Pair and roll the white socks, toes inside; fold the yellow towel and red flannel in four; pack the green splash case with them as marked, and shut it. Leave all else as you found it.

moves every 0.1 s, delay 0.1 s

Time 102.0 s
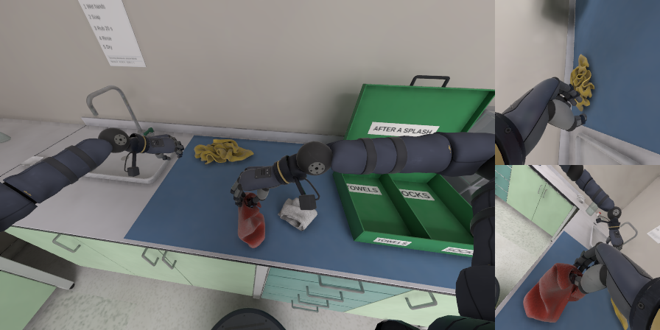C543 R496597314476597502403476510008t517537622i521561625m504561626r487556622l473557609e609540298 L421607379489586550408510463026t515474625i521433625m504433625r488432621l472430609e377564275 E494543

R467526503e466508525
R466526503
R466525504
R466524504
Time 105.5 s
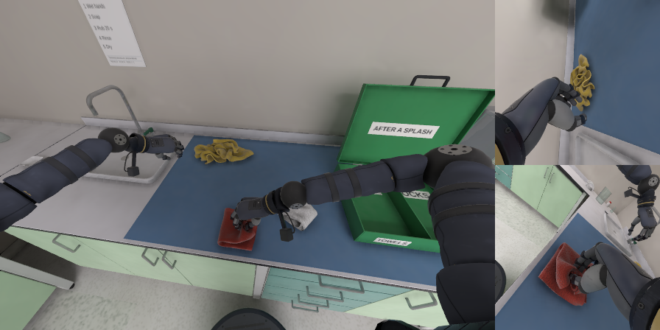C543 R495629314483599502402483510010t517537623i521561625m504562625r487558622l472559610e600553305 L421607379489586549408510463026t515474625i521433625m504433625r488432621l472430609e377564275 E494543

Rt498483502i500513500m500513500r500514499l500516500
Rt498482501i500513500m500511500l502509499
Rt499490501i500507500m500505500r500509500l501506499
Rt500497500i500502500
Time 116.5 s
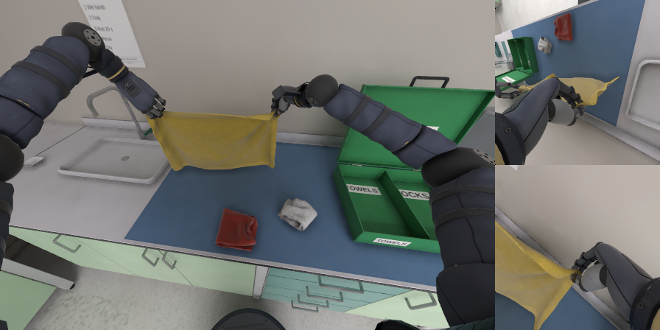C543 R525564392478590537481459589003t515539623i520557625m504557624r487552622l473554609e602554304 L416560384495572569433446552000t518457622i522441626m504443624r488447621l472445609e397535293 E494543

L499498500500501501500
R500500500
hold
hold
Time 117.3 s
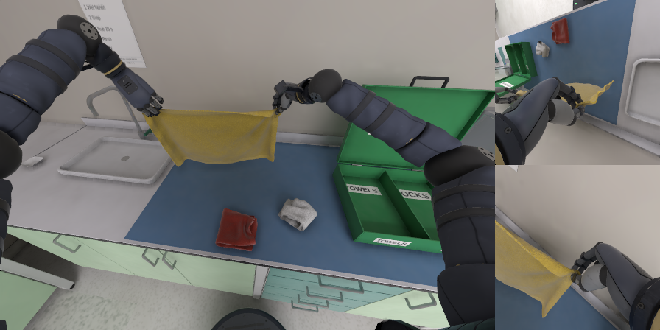C543 R526562392478590536481459589003t515539623i521557625m504557624r487552622l473554609e602553304 L416558384495572569437444553000t518457622i522441626m504443624r488447621l472445609e397534293 E494543

hold
hold
hold
hold
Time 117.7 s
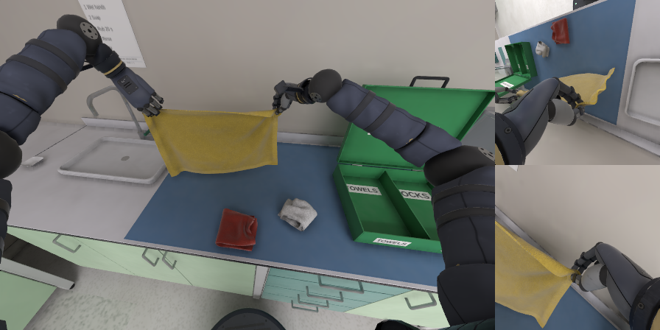C543 R526562392478590536481459589003t515539623i520557625m504557624r487552622l473554609e602553304 L416558384495572569437444553000t518457622i522441626m504443624r488447621l472445609e397534293 E494543

hold
hold
hold
hold
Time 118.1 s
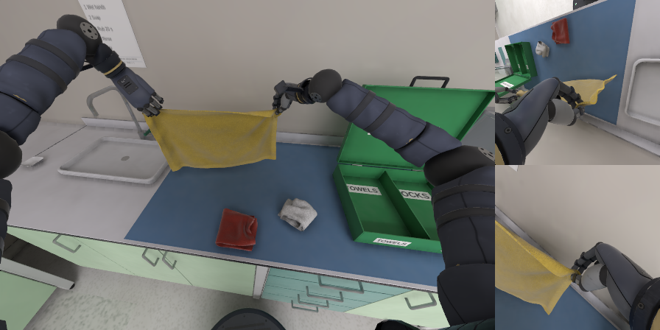C543 R526562392478590536481459589003t515539623i520557625m504557624r487552622l473554609e602553304 L416558384495572569437444553000t518457622i522441626m504443624r488447621l472445609e397534293 E494543

hold
hold
hold
R501503497 L499502497499501500500
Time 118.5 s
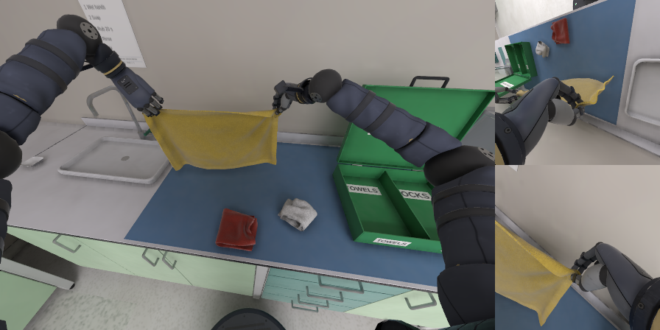C543 R526562392478590536481459589003t515539623i521557625m504557624r487552622l473554609e602553304 L416558384495572569437444553000t518457622i522441626m504443624r488447621l472445609e397534293 E494543

R502507494499500500500 L499507493497502500500
R503513489498500499500 L499513488495504500500
R503518484497500499500 L498517484493506500500
R503520480497500500500 L498519481492507500500
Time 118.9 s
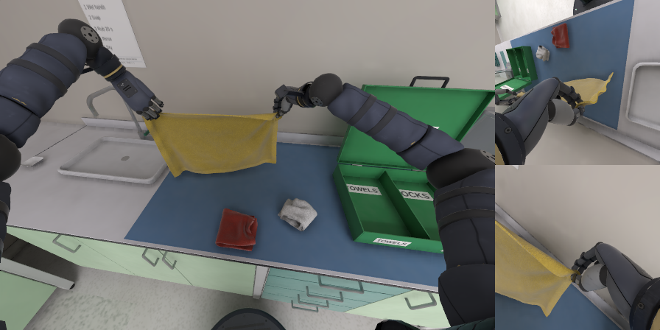C543 R526565389478591535481461590003t515539623i520557625m504557624r487552622l473554609e604554303 L415561381497575566439446558000t518457622i522441626m504443624r488447621l472445609e396535293 E494543

R502520478497500500500 L500520479492507500500
R502521476496500499500 L501521476491507500500
R502521475496500499500 L501521475491508501500
R502522473495500499500e512504489 L501521474491508502500
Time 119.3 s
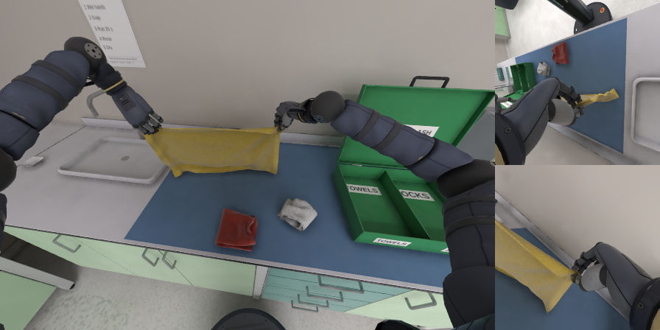C543 R527575379479593531481465592003t515539623i520557625m504557624r487552622l473554609e608558299 L416570371504582557445454570000t519456622i522440626m504443624r488447621l472445609e392540291 E494543

R502523472495500499500e511502489 L502522473491508503500e490508491
R503524471495500499500 L502524471492508503500e487509489
R503524470494500499500 L502524469493507502500e485510488
R502525468494500499500 L502525468494505502500e483512484
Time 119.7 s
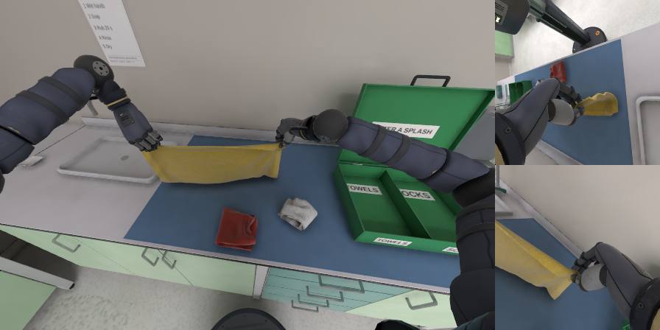C543 R528584367480595525480472594003t515539623i520557625m504557624r487552622l473554609e613559294 L416579359507589545457462582000t519456622i522440626m504443624r488447621l472445609e386544286 E494543

R502526468494500498500 L502525468495504501500e483513483
R502526468494499498500i500488496 L502525468495503501500e484513483
R502524468494499499500 L502524468496503501500e485509483
R502523468494500499500 L502523468496503501500
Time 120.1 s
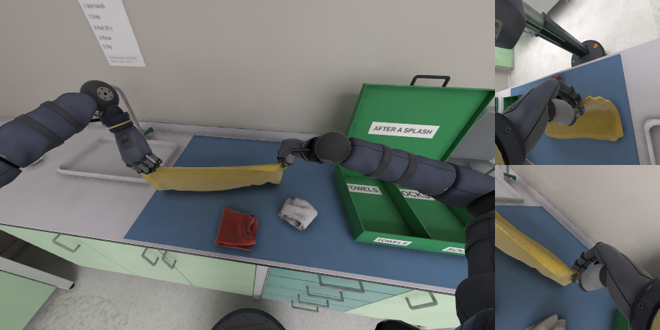C543 R529596353483597516479480596003t515539624i521557625m504556624r487552622l473554609e617561289 L417591345507592538463467587000t519456622i522440626m504443624r488447621l472445609e379549279 E494543

R502522469494500499500 L502522468497502500500
R502521470494500499500 L502521469497501500500
R502519472495500499500r500499500 L502519472498501500500
R502514479496500499500 L502514479498501501500
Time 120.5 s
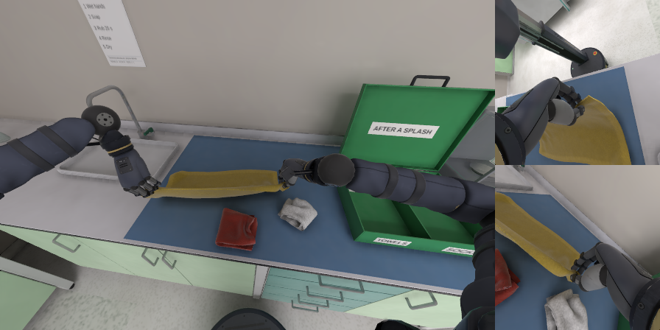C543 R530606339484598508479489597003t515539624i522556625m504556624r487552622l473554609e620564284 L418601331507594533466471589000t519456622i522440626m504443624r488447621l472445609e373553271 E494543

R501509487497500499500 L501508487
R501505494 L500504494499500500500
hold
hold
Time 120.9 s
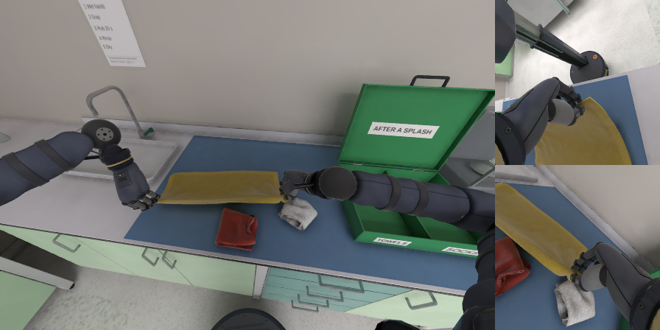C543 R531610332485599504479493598003t515539624i522556625m504556624r487551622l473554609e621565282 L419605324507595532467472590000t519456622i522440626m504443624r488447621l472445609e370555267 E494543

hold
hold
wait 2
L500500501
hold
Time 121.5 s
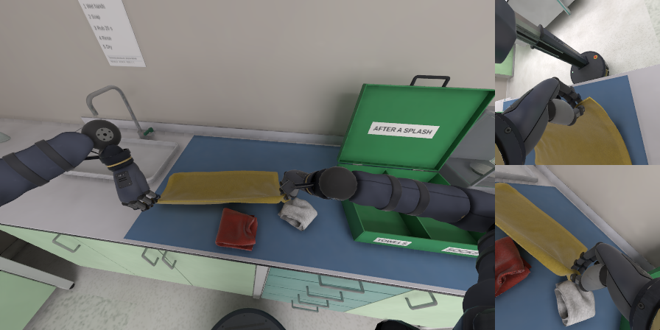C543 R531610332485599504479493598003t515539624i522556625m504556624r487551622l473554609e621565282 L419605324507595531467473590000t519456622i522440626m504443624r488447621l472445609e370555267 E494543

hold
hold
R500500499500499500500 L501501496
L501502491500499500500
R500501499500498500500 L502504485500497500500
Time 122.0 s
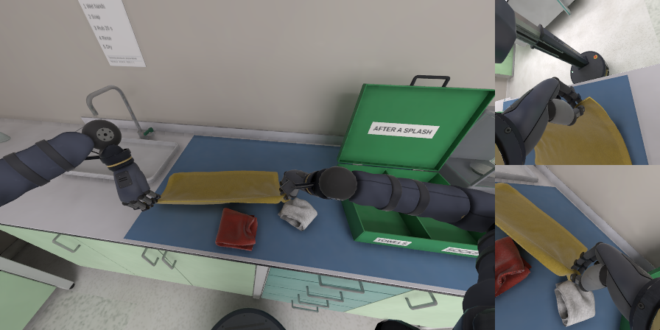C543 R531610332485599504479493597003t515539624i522556625m504556624r487551622l473554609e621565282 L419606324507595531467473590000t519456622i522440626m504443624r488447621l472445609e370555267 E494543

R500501499500497500500 L503506479500496500500
R500501499500497500500 L503507477500496500500
R500501499500497500500 L502506478500496500500
R500501499500497500500 L502505483500497500500
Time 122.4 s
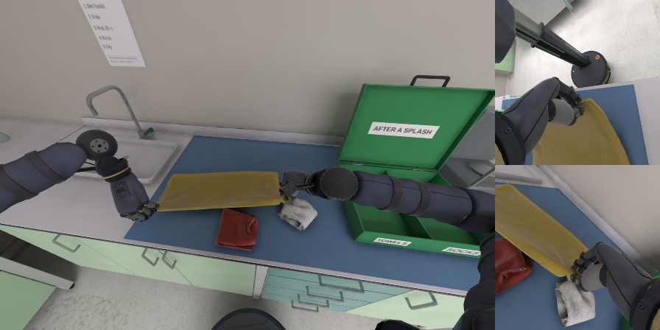C543 R531611332485599503475493597003t515539624i522556625m504556624r487551622l473554609e622565282 L420608316505595532462472588000t519456622i522440626m504443624r488447621l472445609e367556261 E494543

R500501500 L502503490500498500500
L501501495
hold
hold
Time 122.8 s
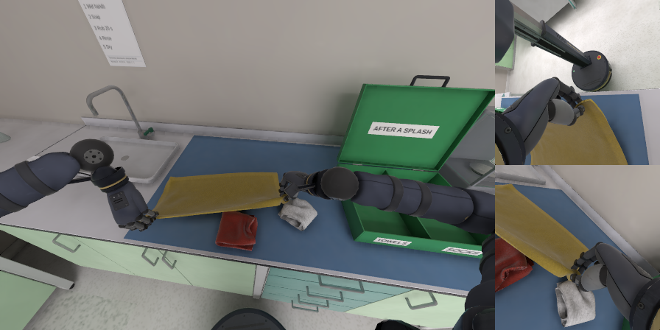C543 R531611332485599503473493596003t515539624i522556625m504556624r487551622l473554609e622565281 L421610311504595532460472587000t519456622i522440626m504443624r488447621l472445609e366556257 E494543

hold
hold
L500500500
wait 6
R501500502 L499500506e502497505
R501501506501501500500 L499501514501500500500e503498508
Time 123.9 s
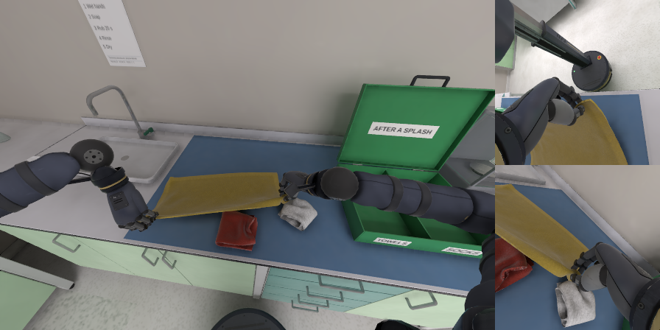C543 R531611332485599503473493596003t515539624i522556625m504556624r487551622l473554609e622565281 L421610311504595532460472587000t519456622i522440626m504443624r488447621l472445609e366556257 E494543

R500502511501503500500 L499502525503501500500e506500514
R500502516501504500500 L499503534504501500500e510501521
R501502519502504501500 L498502539504501500500
R500502519502504501500 L497502541505501501500
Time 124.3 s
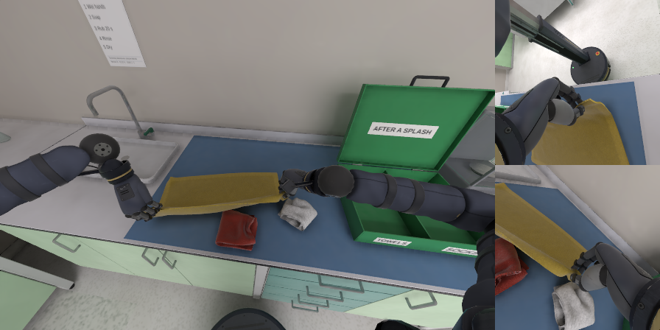C543 R531612338485599505477491597003t515539624i522556625m504556624r487551622l473554609e621566283 L420611323505593536460469586000t519456622i522440626m504443624r488447621l472445609e370556266 E494543

R501502518502505500500 L498502541505501501500
R501502518503505500500 L498503541505501501500
R500504519502504501500 L498505540505501501500
R500507522502503501500e493502508 L498507539506500500500
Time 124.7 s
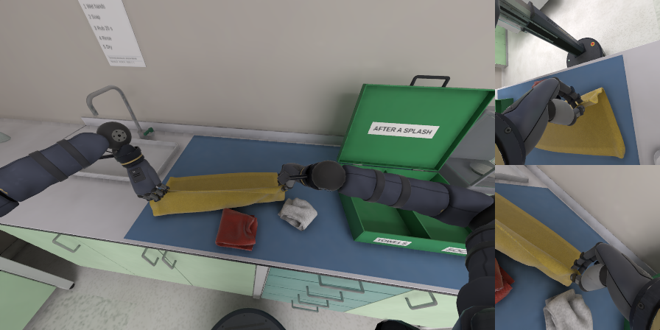C543 R531613345484598509483488598003t515539624i522556625m504556624r487551622l473554609e618568286 L419612339504591541462464585000t519456622i522440626m504443624r488447621l472445609e375558274 E494543

R500511525 L499511536506499500500e515502518
R500514528501501500500 L499516533506498500500e515503517
R500517529 L500518531506498500500
R501518529 L500519528506498500500
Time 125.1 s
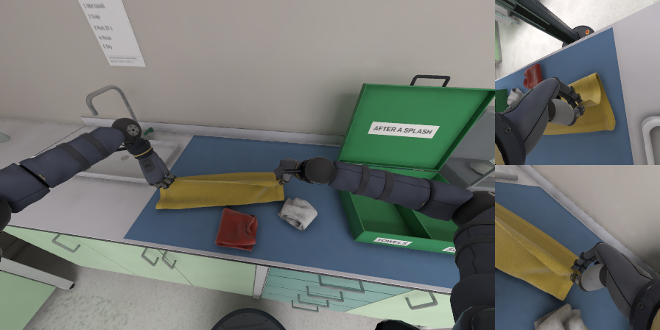C543 R531618358484598512486486598003t515539624i522556625m504556624r487551622l473554609e614570291 L418617358504587549461456581000t519456622i522440626m504443624r488447621l472445609e384560284 E494543

R501517525499500500500 L500518524506497501500
R500515521 L500516520506497500500t499486494
R500513517499501499500 L500515516505497500500
R500512514498501499500 L500512513504497500500
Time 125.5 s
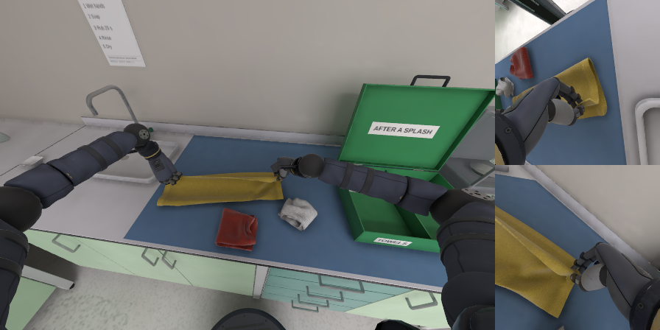C543 R531625367484598510486487598003t515539624i522556625m504556624r487551622l473554609e610573293 L418624367502583555458450576000t519456622i522440626m504443624r488448621l472445609e388563287 E494543

R500509510499500500500 L501509509503498500500
R501506506 L500506506502498500500i499513495
R500503502500500500500
R500500500 L500500500
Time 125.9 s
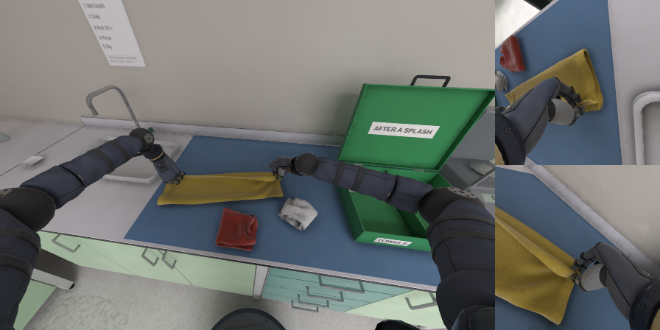C543 R531629372485598509486489598003t515539624i522556625m504556624r487551622l473554609e607574295 L419629372500581559455447572000t519456622i522440626m504443624r488448621l472445609e391566289 E494543

hold
hold
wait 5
Rt502516493i499491496m500498499r500502500l500501500 Lt498489496i499510497m500503499r499498501l500498500
Rt501503498i499500499m500504501r500508500l500507500 Lt497501499i499503498m500497500r499492501l500493500
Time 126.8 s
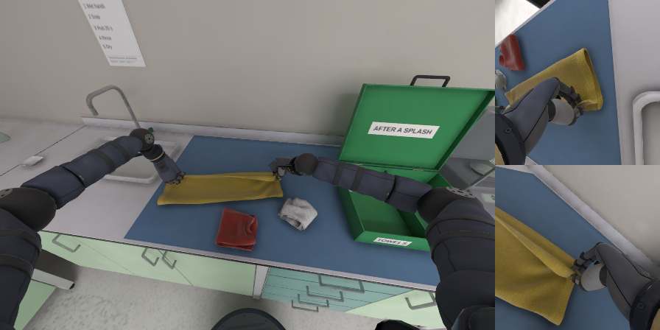C543 R531629372485598509486489598003t515539624i522556625m504556624r487551622l473554609e607574296 L419629372500581559455447572000t519456622i522440626m504443624r488448621l472445609e391566289 E494543

Rt500490500i499510500m500511501r500513500l500511500 Lt497514502i500495500m500492501r500492500l500489500
Rt500486501i499512500m500512501r500516500l499513500 Lt497517502i500493500m500491500r500488500l500492500
Rt500485501i500511500m500509500l500508500 Lt498516502i500492500r500491500l500492500
Rt500492501i500505500m500504500l500507500 Lt499507501i500496500m500497500r500493500
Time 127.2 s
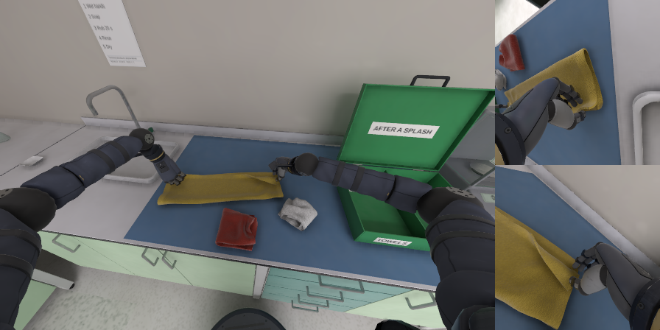C543 R531629372485598508486489598027t515526624i521568625m504568625r487568622l472567609e607574296 L418629372500581559455447572023t515472624i521434625m504433625r487435622l472434609e391566289 E494543

Rt500498500m500501500 Lr500497500
Rr500501500l500503500
R500499502t500499500m500501500r500501500l500502500 L500498501i500499500m500499500r500499500l500498500
R500498506502500500500t500499500i500501500r500501500l500502500 L500497502500499500500i500499500l500499500
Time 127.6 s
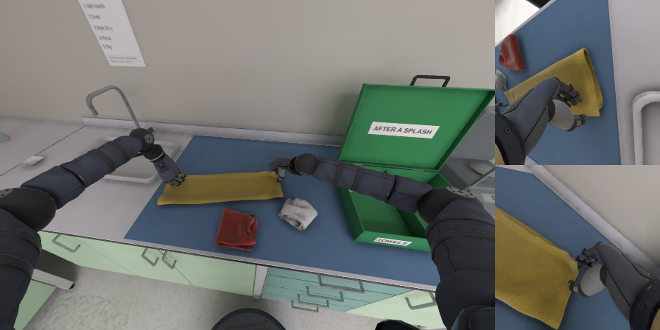C543 R531629372485598508486489598031t515524624i521570625m504570625r487570622l472571609e607574296 L418629372500581559455447572027t515474625i521433625m504433625r487432622l472431609e391566289 E494543

R501497511504500501500t500497500i500503500m500503500r500503500l500503500 L499494503500498499500t500503500i500497500m500497500r500497500l500497500
R502495516505500501500t500499500i500501500m500501500r500501500l500502500 L498490505501497499500t500501500i500499500m500499500r500499500l501500500
R503491519505499501500t500496500i500504500m500504500r500505500l500505500 L497486505501494498500t500505500i500496500m500496500r500496500l500495500
R505487519506499501500t500499500i500501500m500501500r500501500l500501500e499494503 L497483504500491497500t500501500i500499500m500499500r501500500l500499500
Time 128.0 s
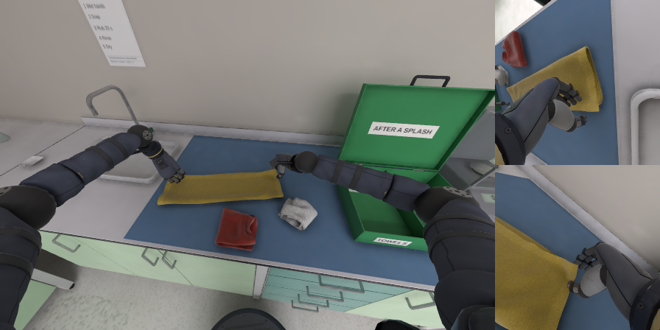C543 R532627379484598515486483597036t515522624i521572625m504572625r487573622l472575609e606574297 L418625374498580560450447569031t515476625i521430625m504430625r487429622l473428609e391564289 E494543

R507482517505498501500t500494500i500506500m500506500r500506500l500506500 L497479502498488495500t500506500i500494500m500494500r500494500l500494500
R509477515504496500500t500499500i500501500m500501500r500501500l500501500 L498475499496485493500t500501500i500499500m500499500r500499500l501500500
R509478511503496500500t500495500i500505500m500505500r500505500l500505500 L498477497496486494500t500505500i500495500m500495500r500495500l500495500
R507483507502497501500t500496500 L498483498497490496500i500497500r500497500
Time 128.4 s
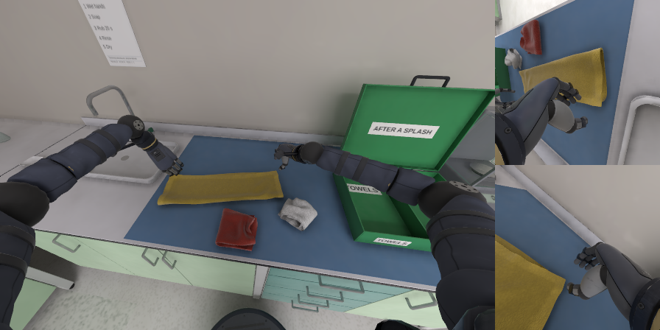C543 R535619386482596520482477596043t515518624i521576625m504576625r487576622l472579610e606571297 L417616374494583556435454560038t515480625i521426625m504426625r488426622l473425609e390562289 E494543

R503490504 L499491499498494497500
hold
R500500500 L500500500
hold
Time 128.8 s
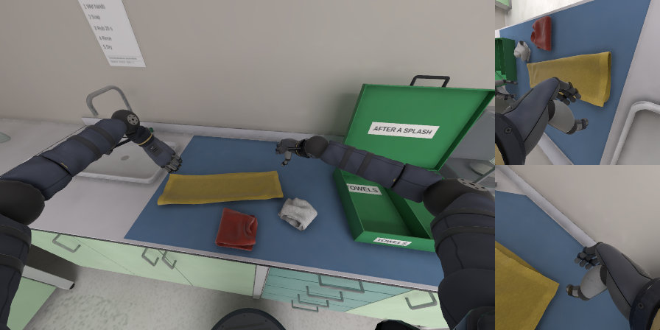C543 R536616387481596521480476595050t515514624i521579625m504579625r487580622l472582610e607569297 L416613374492584553429458556045t514483625i521423625m504423625r488423622l472421609e389560289 E494543

hold
hold
R502498494500498499500t500499500i500501500m500501500r500501500l501501500 L500501498499498499500t501501500i500499500m500499500r500499500l500499500e498497498
R505495487500496499500t500497500i500503500m500503500r500503500l501503500 L500502497498495498500t501503500i500497500m500497500r500497500l500497500
R509491476500494498500 L501504493495491496500
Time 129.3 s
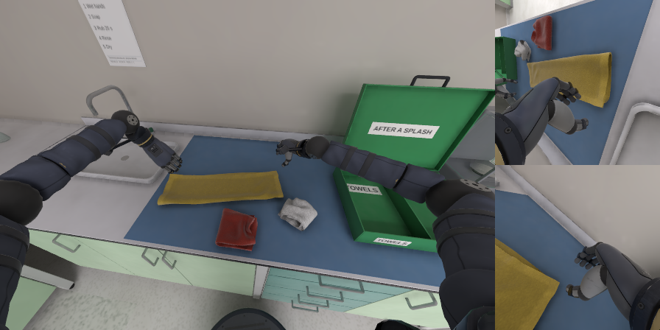C543 R537615385482596520478476595051t515514624i521579625m504580625r487580622l472583610e608569296 L416613373492585552427459555046t515483625i521423625m504422625r488422622l472420609e389560288 E494543

R512487466500493498500t500496500i500504500m500503500r500504500l500503500 L502507490493488494500t500504500i500497500m500497500r500497500l500497500
R514485461499491497500m500503500l500502500 L501508489492486493500t500503500i500497500m500497500r500497500l500497500
R515484459499490497500t500497500i500503500m500503500r500503500l500503500e526482472 L500508488492485493500t500504500i500497500m500497500r500496500l500497500
R515485458499489497500t500496500i500503500m500504500r500503500l500503500e525482469 L500508488492485492500t500504500i500497500m500497500r500496500l500497500
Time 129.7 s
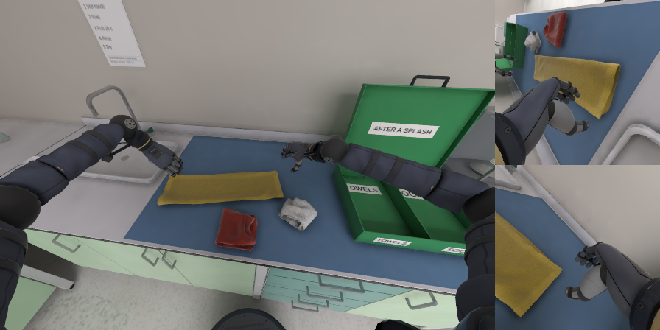C543 R542610371483597518467477591059t515510624i521584625m504584625r487584622l473587610e617564288 L416616369491591541415472544054t515487625i521419625m504419625r488419622l472416609e387562287 E494543

R515485458500488497500i500503500r500503500l500503499e523483467 L500508489491484491500i500497500m500497500r500497500l500497500
R515486459501485497500t501495500i500505500m500505500r500505500l500504499 L499509490490481490500t500503500i500497500m500497500r500497500l501498500
R515488460501483497500m500503500l500503499 L498509491490480489500t500504500i500496500m500496500r500497500l501497500
R515489462501482497500t500494500i500506500m500506500r500506500l499507498 L498508492490479488500r500497500l500497500
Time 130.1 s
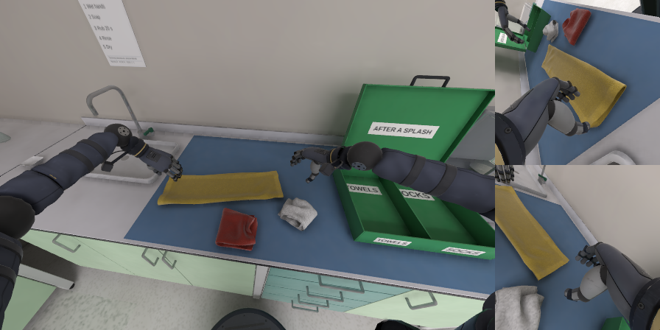C543 R549603352484597516448478583068t515505624i521588625m504588625r487589622l473589609e628557273 L416621363495596526403489522061t515491625i521415625m504415625r488414622l472412609e385565284 E494543

R514490466501482497500t500497500i500503500m500503500r500503500l500504498 L497508492490480488500t500503500i500497500m500497500r500497500
R510492475501486498500t500496500i500504500m500504500r500504500l500504498 L498506494493485491500l500499500
R506495484501491499500 L499504497496490494500r500499500
R503498492
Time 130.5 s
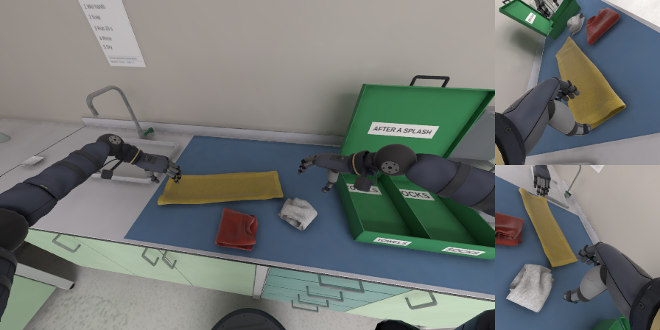C543 R554600339485598515430479568078t515500624i521593625m504593625r487594622l473591608e634553260 L416623360505599514400506496068t515495625i521412626m504412625r488411622l472410609e382569280 E494543

L500501500
L500500500500500500500
hold
L500501500
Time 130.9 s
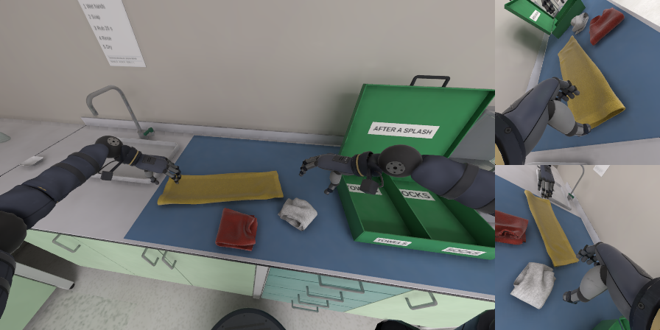C543 R554600338485598514429479567080t515499624i521594625m504594625r487595622l473592608e634553257 L416624360506599513400507493068t515495625i521412626m504411625r488411622l472409609e381570278 E494543

L499506501e502500504
L499514503e504501504
L499521504e507507505
L499525503
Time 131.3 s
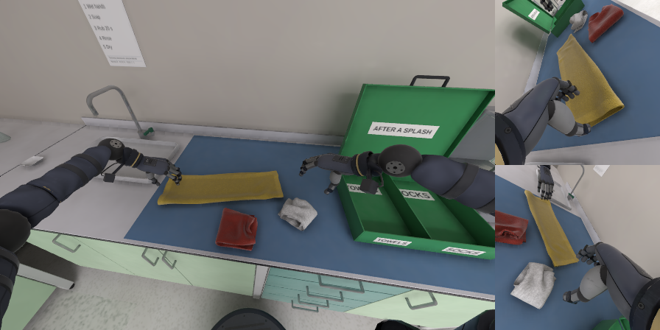C543 R555599338485598514429479567080t515499624i521594625m504594625r487595622l473592608e634553258 L416628361506599513400507494068t515495625i521412626m504411625r488411622l472409609e382570280 E494543

L499521501
L499514500
L499506500t500496500i500502500m500502500r500505500l500501500
L501502500t500498500r500502500l500502500
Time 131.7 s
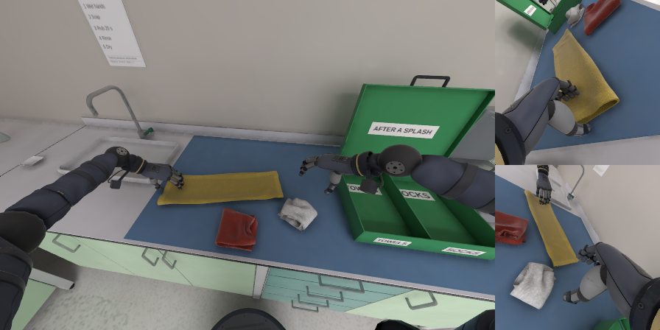C543 R554599338485598514429479567080t515499624i521594625m504594625r487595622l473592608e634553258 L415636361506599513400507493069t515495625i521411625m504411625r488411622l472409609e385574281 E494543

Lt500494500i499503500r500505500l500505500
L502502500500501499500t501487500i499507500m500503500
L502502500t501480499i499510500m500505500r500503500l500503500
L503503500t501478497i500512499m500507499r500503500l500503500
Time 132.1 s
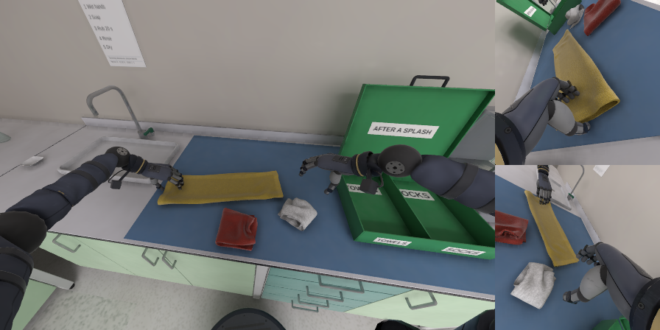C543 R554600338485598514429479567080t515499624i521594625m504594625r487595622l473592608e634553258 L416636362507599513400508494060t515489625i521415625m504414625r488417622l472415609e385574281 E494543

L503503500t501480497i500513499m500509499r500506500l500506500
L502502500499500499500t501488498i500512499m500510499r500509500l500509500
L501502500t500498500r500509500l500509500
L501502500500500499500m500505500r500507500l500507500
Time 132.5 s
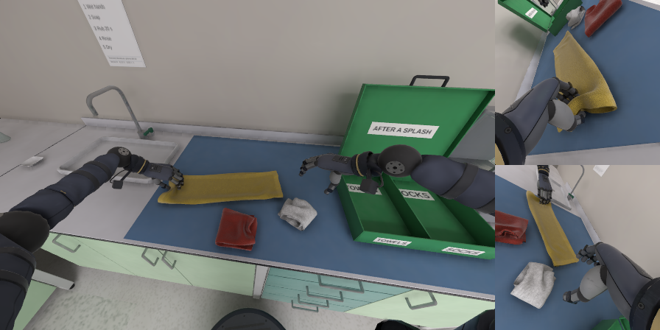C543 R554600338484598514429479567080t515499624i521594625m504594625r487595622l473592608e634553258 L417636362509599512401509494028t516468622i521425625m504424624r488424622l472423609e386575282 E494543

L501502499t500506501i500503500m500502500r500503500l500502500
L501502499500499499500t500508502i500501501m500501501r500499500l500499500
L501502500t500509502i501499501m500499501r500497500l500497500
L501502500500500499500t500505501i501500500m500502501r500499500l500499500
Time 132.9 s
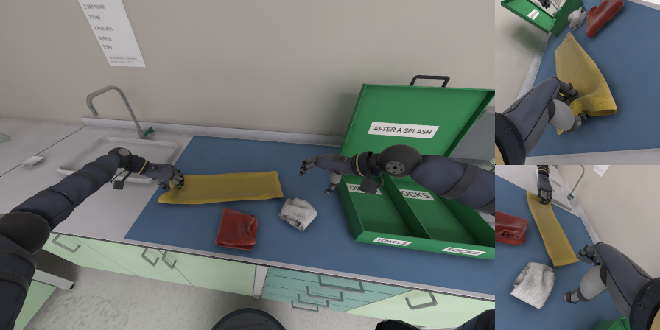C543 R554599338485598514429479567080t515499624i521594625m504594625r487595622l473592608e634553258 L418636362510599513401511494031t515474624i520429625m504427625r488428622l472426609e386575281 E494543

L502502500t500498500i500501500m500501500r500505500l500505500
L502502500500500499500t500492499i500503500m500502500r500506500
L503503500500500498500t501484497i500506499m500503499
L503502500t502479494i500509498m500505499r500503500l500502500
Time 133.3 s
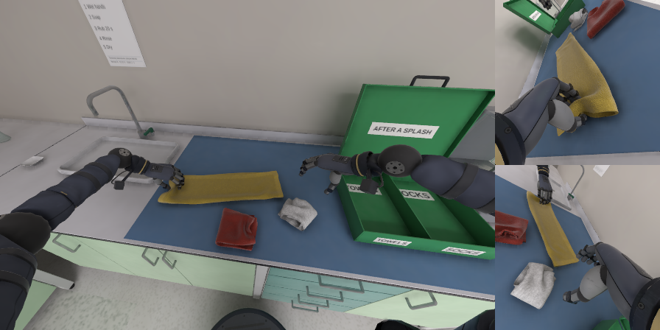C543 R555599338485598514429479567080t515499624i521594625m504594625r487595622l473592608e634553258 L419636362512598513401513494027t515472624i521431625m504429625r488432622l472430609e386576281 E494543

L503502500500500498500t502483495i500509498m500505499r500503500l500503500
L502502500500500497500t501489496i500509498m500504499r500503500l500503500
L501501499500500496500m500504499r500503500l500503500
L501502499500500496500t501492497i500508498r500503500l500503500
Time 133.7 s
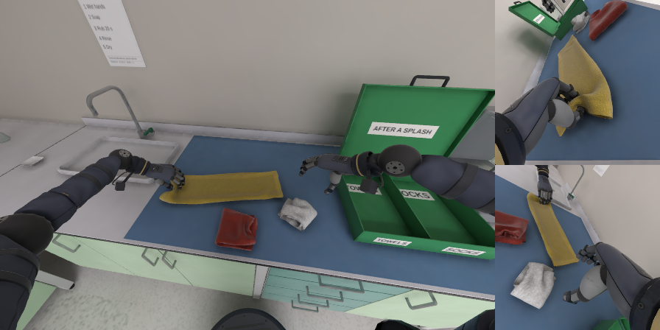C543 R554600338485598514429479567080t515499624i521594625m504594625r487595622l473592608e634553258 L421636362517598514402518494009t516459621i521436624m504434624r488436622l472433609e387577281 E494543

L502502500500500496500t501491497m500503499
L503501500500500496500
L503501500500501496500i499508498m500503500r500501500l500501500
L503501499500501496500r500501500l500501500
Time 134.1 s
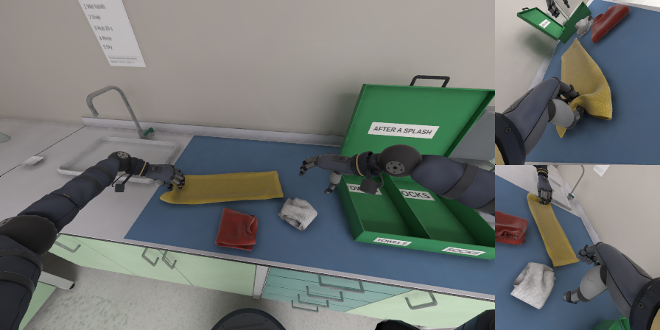C543 R555599338485598514429479567080t515499624i521594625m504594625r487595622l473592608e634553258 L421636362522597514403523494008t516459621i521437624m504435624r488438622l472435609e387578281 E494543

L503501500t501491497m500503500r500501500l500501500
L502501500500500499500t501490497i500509498m500504499r500502500l500502500
hold
Lt501489496
Li499510497m500504499r500501500l500501500
